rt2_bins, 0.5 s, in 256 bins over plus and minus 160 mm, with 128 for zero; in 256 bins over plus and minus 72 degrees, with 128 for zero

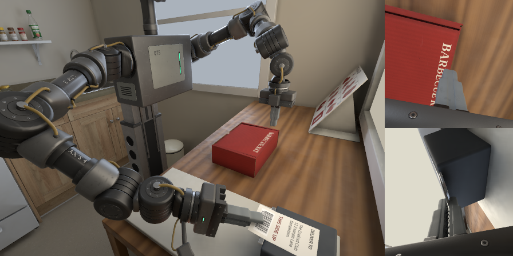R 664 -367 91, 86 47 -20, -22 0 -97, 4. L 588 46 137, 0 0 -100, 100 -5 0, 0. Base. Camera 733 -659 431, -54 73 -42, 81 58 -5

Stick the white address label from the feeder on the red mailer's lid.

0 128 128 129 128 128 128 255 128 128 128 128 128 128 255 128 128 128
